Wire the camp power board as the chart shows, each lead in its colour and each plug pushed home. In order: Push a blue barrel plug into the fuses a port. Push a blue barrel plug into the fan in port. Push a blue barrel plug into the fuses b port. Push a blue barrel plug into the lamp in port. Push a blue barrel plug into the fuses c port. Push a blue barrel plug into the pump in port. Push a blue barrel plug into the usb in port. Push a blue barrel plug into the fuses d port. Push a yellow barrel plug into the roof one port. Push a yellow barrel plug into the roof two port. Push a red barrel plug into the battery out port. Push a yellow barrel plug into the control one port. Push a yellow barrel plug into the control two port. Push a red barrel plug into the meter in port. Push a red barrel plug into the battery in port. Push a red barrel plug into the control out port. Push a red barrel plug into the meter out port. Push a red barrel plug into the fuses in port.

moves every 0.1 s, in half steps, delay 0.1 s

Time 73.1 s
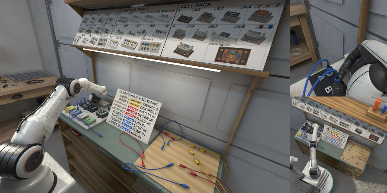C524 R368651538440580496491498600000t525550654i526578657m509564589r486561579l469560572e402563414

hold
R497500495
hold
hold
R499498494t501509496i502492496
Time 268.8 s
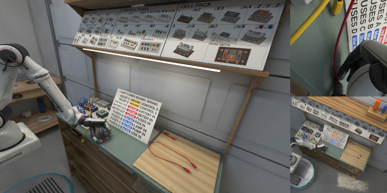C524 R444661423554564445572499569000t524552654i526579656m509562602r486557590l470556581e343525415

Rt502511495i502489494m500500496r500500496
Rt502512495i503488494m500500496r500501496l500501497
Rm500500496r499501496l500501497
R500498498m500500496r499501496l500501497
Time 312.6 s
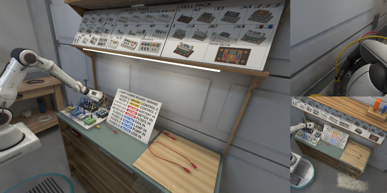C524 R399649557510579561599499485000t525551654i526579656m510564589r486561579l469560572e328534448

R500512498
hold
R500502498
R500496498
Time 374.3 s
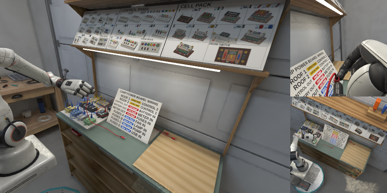C524 R415593466567566535570460441000t524551654i526579657m509564589r485561579l469559572e349516370

R504546592506512517500
R512540592510514516500
R518534592514516515500
R522532589516516515500
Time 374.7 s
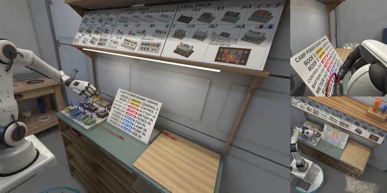C524 R414604486562572531568471432000t524551654i526579657m509564589r485561579l469559572e349520396

R525532585518514514500
R526534582520514514500
R526538580520514514500
R525548578518514514500
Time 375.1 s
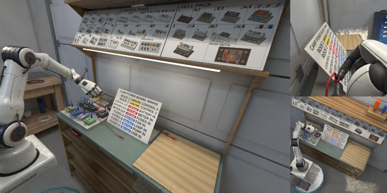C524 R419612506558575531560486421000t524551654i526579657m509564589r485561579l469559572e352529415

R524560574516514515500
R522570567515512513500
R517580552508508508500
R512584532501504506500
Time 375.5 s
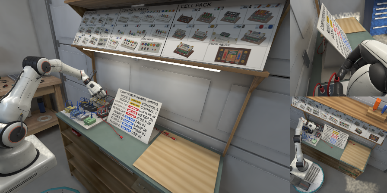C524 R423625523554578532551500414000t524551654i526579657m509564589r485561579l469559572e357543432

R506576517499500504500
R503558505499498502500
R502530500498498500500
R501508498t503514494i503486493
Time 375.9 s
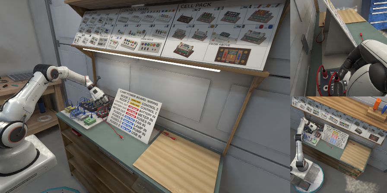C524 R425641528553580529548500413000t524551654i526579657m509564589r485561579l469559572e359554441

R500498498t503515493i503485492
Rt502511495i502489494m500500499
Rt501507497i501492496
hold
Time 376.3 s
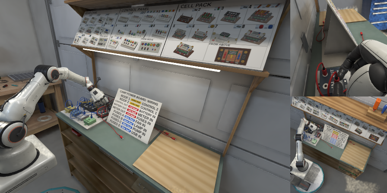C524 R425643528553580529549500413000t524551654i526579657m509564589r485561579l469559572e359554441

R501498496
R503496495
hold
hold
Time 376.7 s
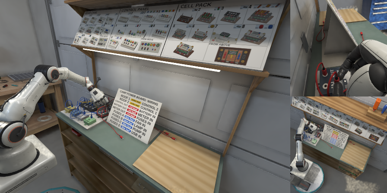C524 R425643527553580529549500413000t524551654i526579657m509564588r485561579l469559572e359554441

hold
R525504510502502500500
R548510521504502499500
R545522516502500500500t501509496i501491495m500500501
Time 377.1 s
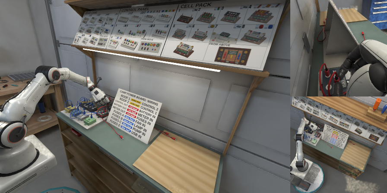C524 R428643529553579529548500412000t524551654i526579657m509564588r485561579l469559572e360556442

R525526508500498498500t502511496i502490495
R509524502t502512495i502488494
R501518498t503514494i503486493
R501512498t502510496i502490495m500500499
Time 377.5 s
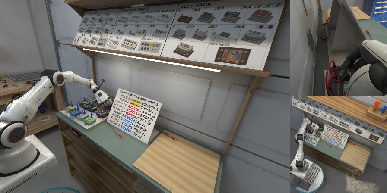C524 R433648532554579529549500413000t524551654i526579657m509564589r485561579l469559572e363562445

R502514500i502489494
Rt502512495i501488493
R501510498t502514494i502486492
Rt502515494i503485492m500500501
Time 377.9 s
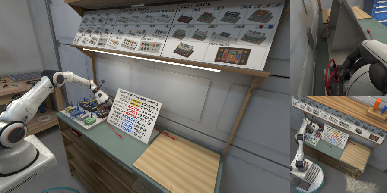C524 R433649532554579530549500413000t524552654i526579657m509564588r485561579l469559572e363562446

Rt503517493i504483491
R501510498
R503516497
R505520495t502517492i491489493
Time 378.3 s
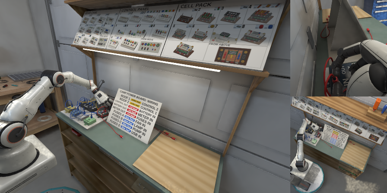C524 R433650532554579530549500413000t524551655i538576656m509564589r485561579l469559572e362563446

R505524495
R505526495i494487492
Ri500483491
hold
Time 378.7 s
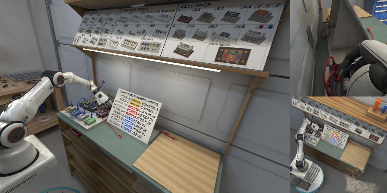C524 R433651532554579530549500413000t523553653i528579657m509564589r485561579l469559572e363564446

R503510495
R503504495
R501502496
hold
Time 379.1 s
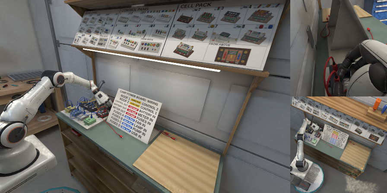C524 R433651532553579530549500413000t523552654i528579657m509564589r485561579l469559572e363563446

hold
R501502496t503514493i501485491m500500501r500500501l500500501
R501500496t502506497i500495495m500499507r500500504l501499502
R499500496t502496500i499505498m500498512r500497511l501497507
R499498494t502493501i499509499m500499508r500497512l501497511
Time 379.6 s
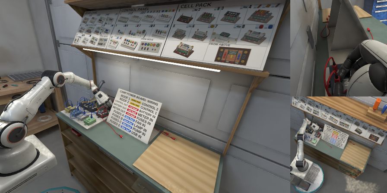C524 R433651532553579530549500413000t523552654i526580656m509563594r486560582l469558574e363563446

R499496494t502492502i499509501r500498510
R497494495500498500500t501493501m499500503r500499507l501499505
R483484490498496500500t501495501i500501501r500500505
R471468482498496500500t500496501i500499500m500500503
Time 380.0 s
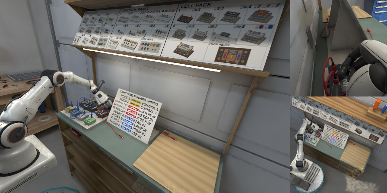C524 R432650531553579530550499413010t525544654i525590657m509562601r486557595l470555584e363562445

R468436479500492500500t500499500m500500503r501500500
R470410478500486500500t500502500m500500503r500500498
R478398477496476499500
R485402473491468498500
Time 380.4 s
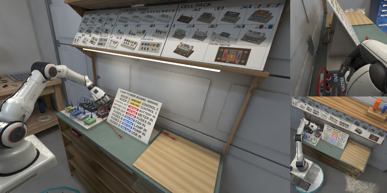C524 R425635527550579534558499418011t525543655i525589657m509561605r486557595l470555584e359550438

R486416460485466499500t499501500r500500499
R483434447483466498500
R482450436481464496500
R481462429479464497500
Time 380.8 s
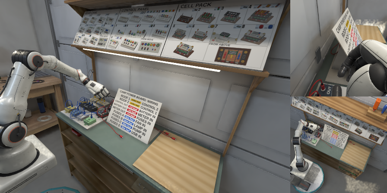C524 R422619518542582538577490438009t524544655i525589657m509561605r486557594l470555584e355532419

R479472423476466495500
R479478421476466495500
R480482418478464495500
R479484414478464493500
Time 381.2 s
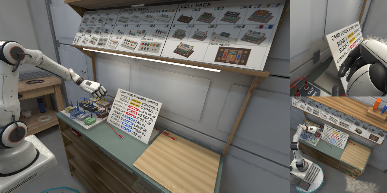C524 R417614502535587535591478464009t524544655i525589657m509561605r486557594l470555584e353521398

R477486413478462493500
R479486414480462493500
R485486411479464491500
R490490408479466489500
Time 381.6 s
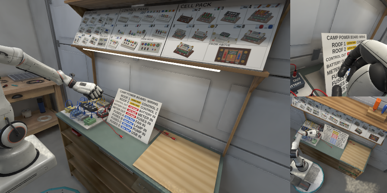C524 R412611483531590530595468497009t524544655i525589657m509561605r486557594l470555584e350516373

R507498410480470486500
R525504416478474485500
R550510434472480486500
R572516450470486487500
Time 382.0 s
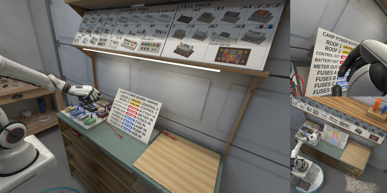C524 R416611463535591523588460524009t524544655i525589657m509561605r486557594l470555584e345518349

R580522456469490489500
R579526452467490490500
R576526447465488490500
R573526443465486490500
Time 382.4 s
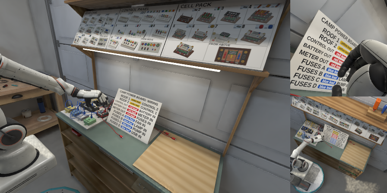C524 R433616452541591503582461543009t524544655i525589657m509561605r486557594l470555584e340518351

R568526440465486490500
R563528437465484492500
R560532440464482496500
R560538448463482499500
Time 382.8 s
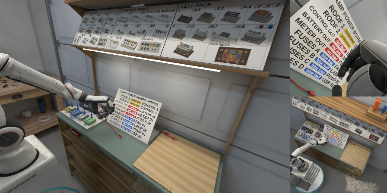C524 R448622438547587484573472563009t524544655i525589657m509561605r486557594l470555584e340517358

R563546470463478499500
R563550495466474502500
R548550513472474503500
R532540521480476503500
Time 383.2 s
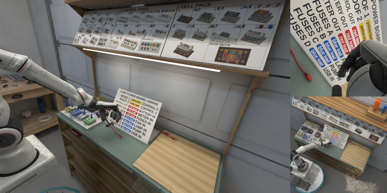C524 R462632433550581470560493580009t524544655i525589657m509561605r486557594l470555584e349516369

R514520517490486500500
hold
hold
R500496500502500500500
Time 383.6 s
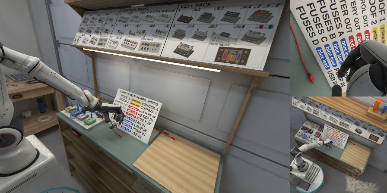C524 R465637435552579468553499585009t524544655i525589657m509561605r486557594l470555584e357516375

hold
hold
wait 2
R499500502
hold
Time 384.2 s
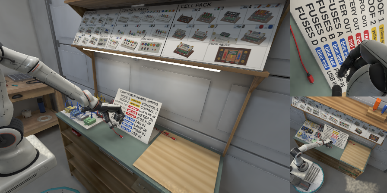C524 R465636435552579469553499585009t524544655i525589657m509561605r486557594l470555584e356516375

hold
hold
R504510499495500495500t500499500i499501500
R506524501490502492500
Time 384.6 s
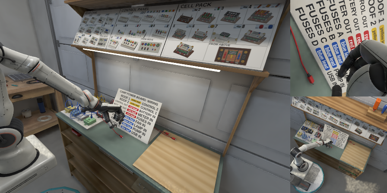C524 R465637436553579468553499585009t524544655i525589657m509561605r486557594l470555584e357516375

R509536502489502488500i500501500
R511538502488500482500
R509542502489498480500
R509542502491496482500
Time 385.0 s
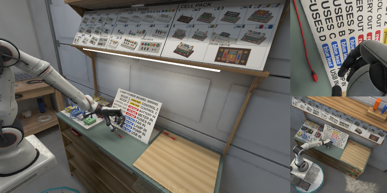C524 R468644436560570461554501584011t524543655i525590657m509562605r486557594l470555584e363518382

R506542501494494483500
R506544499496492483500
R504546499499492488500
R502546500499494494500
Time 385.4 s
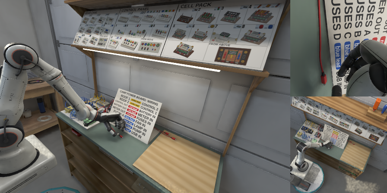C524 R470653436570560461550498587011t524543655i525590657m509562605r486557594l470555584e372522392

R501538498498498499500
R500528498496500501500
R500514498
hold
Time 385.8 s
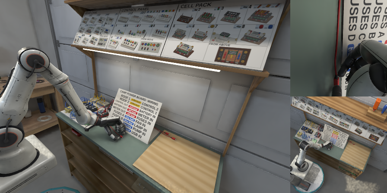C524 R470661436571558461549499587011t524543655i525590657m509562605r486557594l470555584e379527398

hold
R500500500t500503500i500497500
Rt500506500i500494500
hold
Ri501494500
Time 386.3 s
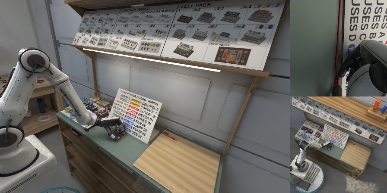C524 R470661436571559461549499587007t524546655i525587657m509562605r486557594l470555584e379527399

Rt501502500i501494500
Rt501502499i501494499
Rt500503499i500494499
Rt500501499i500497498
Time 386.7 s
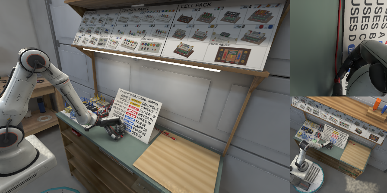C524 R470661436571558461549499587000t524550655i526582658m509561605r486557594l470555584e379527399

Rt500505497i501493496m500500497r500501497l500501498
Rt501510495i502489494m500500495r500500496l501501496
Rt501508496i501492496r500500496
Rt502504498i501496498m500500495r500500496l501501496
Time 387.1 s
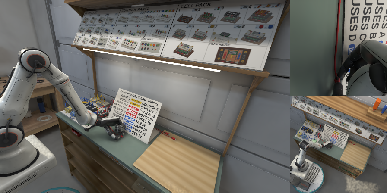C524 R470661436571559461549499587000t524551654i526579656m509562602r486557592l470556582e379527399

Rm500500496r500500496l501501497
Rm500500496r500500496l501501497
Rt501505498m500500496r500501496l500501497
Rt501507497i501494497m500500496r500501496l500501497
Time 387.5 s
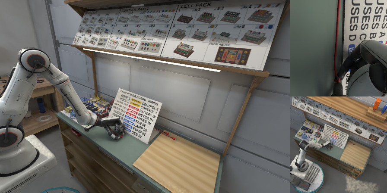C524 R470661436571559461549499587000t525550654i526579656m509562597r486557587l470557578e379527399

Rt501508497i501493497m500500496r500501496l500501497
Rt501507497i501494497m500501496r499501496l500501497
Rt501504499i500497499
Rt501504498m500502498r499502498
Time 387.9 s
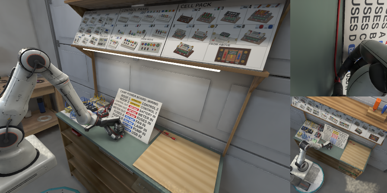C524 R470661436571559461549499587000t524551654i526579656m509562591r486558582l470559574e379527399

Rl500501499
Rr500502499
hold
hold
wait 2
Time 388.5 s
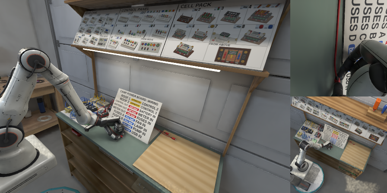C524 R470661436571559461549499587000t524550654i526579656m509564589r486561580l469560572e379527399

R500474498503500497500t501506498i501496498
R500446498509500494500
R500418498517504492500t501508497i501493497
R496404499525510492500
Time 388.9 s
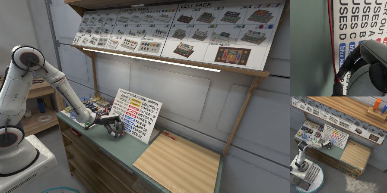C524 R470653436573558464549494587000t524551654i526579656m509564589r486561580l469560572e376524395

R483400506536514495500
R469404518543516498500t502509496i501492496
R455420536546514503500t503511496i502491496
R441440553545510508500t503512495i502489495
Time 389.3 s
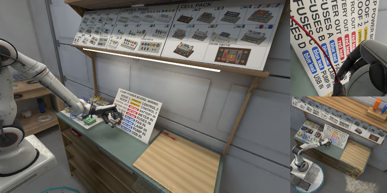C524 R465633440571566475557469576000t524551654i526579656m509564589r486561580l469560572e361518381

R436454567544506512500t502514494i502488494
R432462574543504514500t503515493i503486493
R427468573543502516500i503486493
R422470570542500519500
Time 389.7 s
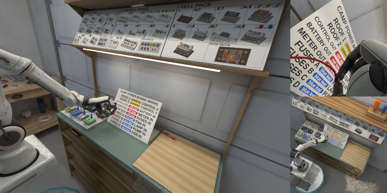C524 R450623455563577496563451560000t524552654i527579657m509564589r486561580l469560572e352516372

R421472566540500521500
R419476565539500524500
R419482565540500527500
R428488567539504532500
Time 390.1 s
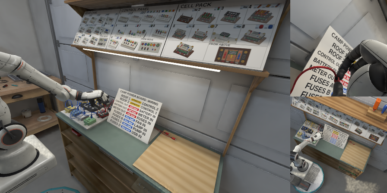C524 R431618471551584520572446544000t524552654i527579657m509564589r486561580l469560572e348516366

R454496581535508533500
R477500600530512532500
R489504606530514532500
R489500606530514530500
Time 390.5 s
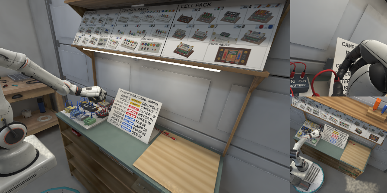C524 R421617491533586539586456524000t524552654i527579657m509564589r486561580l469560572e350516372

R488500604532516529500
R488502602532518529500
R488504602532518529500
R489508597529518528500
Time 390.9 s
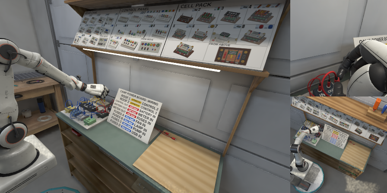C524 R418618515519581555597474504000t524552654i527579657m509564589r486561580l469560572e354518389

R489532589526518529500
R490558577521518528500t502516493i502484492
R493580549509514520500
R497590521499510513500
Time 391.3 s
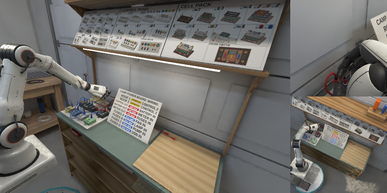C524 R415627535511575565599496488000t524552654i530578657m509564589r486561580l469560572e357525407

R499580504496504507500
R500558500495500503500
R501530496
R501510496t503515493i498486492
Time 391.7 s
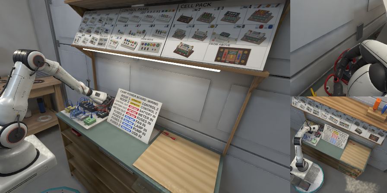C524 R414642537509578562599500485000t524552655i531578657m509564589r486561580l469560572e359531418

Rt502511495i497490494m500500499r499501499
Rt502508497i497492496
hold
hold
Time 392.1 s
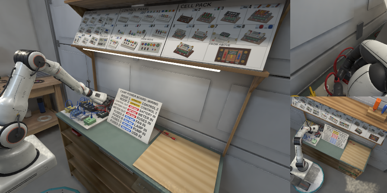C524 R414643536509578562599500485000t523551655i526579657m509564588r485561579l469560572e359532418

Rt502509496
R501498496
hold
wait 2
R502498516
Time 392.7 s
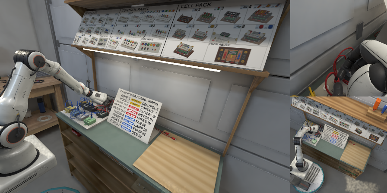C524 R414643536509578562599500485000t523551655i526579658m509564588r485561579l469560572e359532418

R503502536500500498500
R502506543
R503510538i502491495m500500501
R502512524498500500500
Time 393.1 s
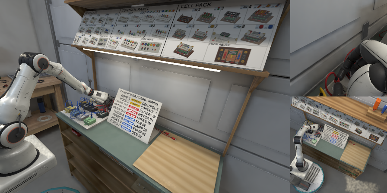C524 R415645544510578562599499485000t523551655i526579658m509564588r485561579l469560572e360535423

R500516508
R504508493500500500500
R507502480
R508498475
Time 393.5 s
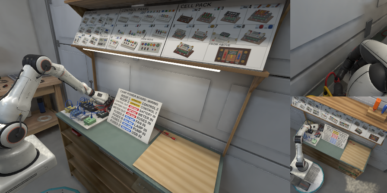C524 R416647545510579561599499485000t523551655i526578657m509564589r485561579l469560572e360538426

R508498475
R508498475t502510496i502490495
R508498475t502509496i501491495m500500499
R506498484i501492496
